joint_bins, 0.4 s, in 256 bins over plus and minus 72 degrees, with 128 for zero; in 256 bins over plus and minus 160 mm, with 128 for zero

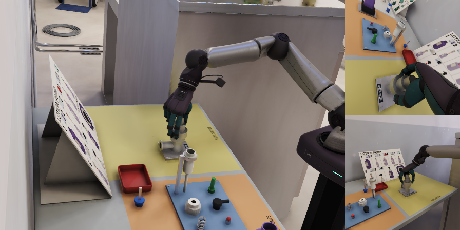R joints 84 67 83 81 -43 57 -41, 535 -288 84, 0 0 -100, 88 47 0, 53, tips 15 12 124, 24 79 125, 7 80 125, -10 42 56, -22 42 51. Torso joints 620. Base. Camera 1341 668 821, -55 -68 -48, -81 57 11

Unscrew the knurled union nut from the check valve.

128 128 131 126 128 132 128 164 128 118 128 129 135 128 128 134 129 128 128 128 128 128 128 128 128 128 128
